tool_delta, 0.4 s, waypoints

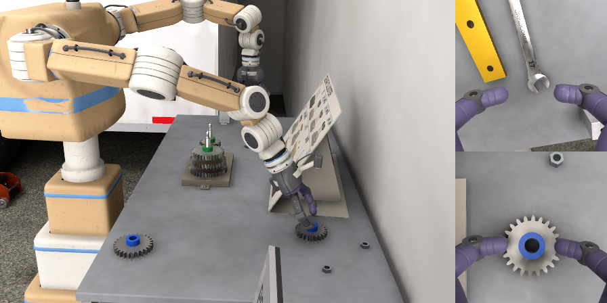R 197 531 943, 52 85 -12, -22 0 -98, 44, tips 0 -30 130, 0 30 130. L 80 464 1634, -1 100 -3, -97 0 26, 43, tips 0 30 130, 0 -30 130. Base. Camera 562, 0 36 93, 100 -1 0

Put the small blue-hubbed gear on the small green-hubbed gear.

R500500500t500500500i500500500 L467497506501497452499t500500500i500500500 B500500500
